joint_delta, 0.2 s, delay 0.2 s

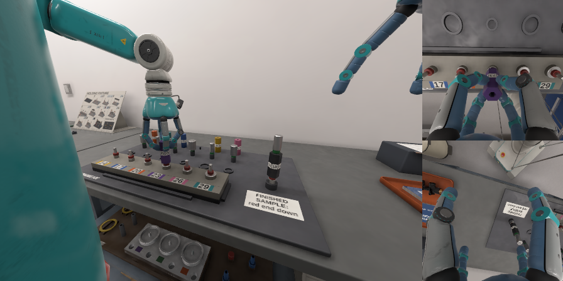R joints 105 19 -67 77 102 -98 -8, 416 45 1094, 0 0 -100, 0 100 0, 126, tips 0 -73 123, 72 0 123, 0 72 123, -72 0 123. L joints 89 113 -101 138 -86 70 25, 270 425 954, -1 -1 -100, 97 -25 -1, 19, tips 0 16 122, 16 0 121, 0 -16 121, -16 0 121. Torso joints 443. Base. Head 50 18. Camera 136 71 1081, 61 73 -30, 77 -64 0

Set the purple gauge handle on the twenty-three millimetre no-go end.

L500501500499501500499507t500504501i504500500m500496500r496500501 B500500500
